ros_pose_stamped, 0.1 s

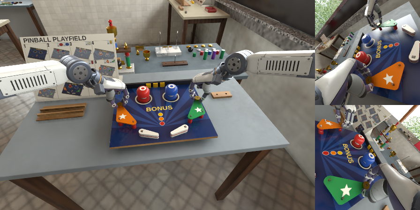R 610 -241 892, -2 1 -100, 77 64 -1, 17, tips 15 29 124, 24 61 126, 6 62 125, -10 42 56, -22 42 51. L 610 88 894, 0 0 -100, -57 82 0, 17, tips 15 -30 124, 23 -62 125, 7 -62 125, -10 -42 56, -22 -41 51. Base. Head -7 44. Camera 132 -10 1330, 72 -9 -69, -12 -99 0
right_pose: {position: {x: 0.6099, y: -0.2415, z: 0.8925}, orientation: {x: -0.425, y: -0.905, z: -0.002, w: 0.013}}
right_gripper: {position: 0.0170}
right_thumb: {thumb_x: 0.0155, thumb_y: 0.0294, thumb_z: 0.1242}
right_index: {index_x: 0.0239, index_y: 0.0609, index_z: 0.1256}
right_middle: {middle_x: 0.0061, middle_y: 0.0619, middle_z: 0.1250}
right_ring: {ring_x: -0.0100, ring_y: 0.0422, ring_z: 0.0561}
right_little: {little_x: -0.0218, little_y: 0.0418, little_z: 0.0507}
left_pose: {position: {x: 0.6098, y: 0.0879, z: 0.8938}, orientation: {x: 0.298, y: -0.955, z: 0.000, w: 0.000}}
left_gripper: {position: 0.0171}
left_thumb: {thumb_x: 0.0152, thumb_y: -0.0301, thumb_z: 0.1239}
left_index: {index_x: 0.0234, index_y: -0.0623, index_z: 0.1251}
left_middle: {middle_x: 0.0065, middle_y: -0.0622, middle_z: 0.1250}
left_ring: {ring_x: -0.0100, ring_y: -0.0425, ring_z: 0.0562}
left_little: {little_x: -0.0216, little_y: -0.0414, little_z: 0.0514}
base: {forward: 0.0000, left: 0.0000, turn_left: 0.000}
head: {pan: -0.123, tilt: 0.764}

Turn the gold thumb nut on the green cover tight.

right_pose: {position: {x: 0.6088, y: -0.2424, z: 0.8924}, orientation: {x: -0.543, y: -0.840, z: 0.001, w: 0.012}}
right_gripper: {position: 0.0020}
right_thumb: {thumb_x: 0.0171, thumb_y: 0.0470, thumb_z: 0.1189}
right_index: {index_x: 0.0220, index_y: 0.0507, index_z: 0.1223}
right_middle: {middle_x: 0.0057, middle_y: 0.0520, middle_z: 0.1210}
right_ring: {ring_x: -0.0105, ring_y: 0.0417, ring_z: 0.0567}
right_little: {little_x: -0.0214, little_y: 0.0418, little_z: 0.0507}
left_pose: {position: {x: 0.6099, y: 0.0879, z: 0.8938}, orientation: {x: 0.175, y: -0.985, z: 0.002, w: -0.003}}
left_gripper: {position: 0.0025}
left_thumb: {thumb_x: 0.0156, thumb_y: -0.0479, thumb_z: 0.1180}
left_index: {index_x: 0.0219, index_y: -0.0532, index_z: 0.1222}
left_middle: {middle_x: 0.0062, middle_y: -0.0529, middle_z: 0.1211}
left_ring: {ring_x: -0.0101, ring_y: -0.0428, ring_z: 0.0561}
left_little: {little_x: -0.0211, little_y: -0.0408, little_z: 0.0520}
head: {pan: -0.125, tilt: 0.763}
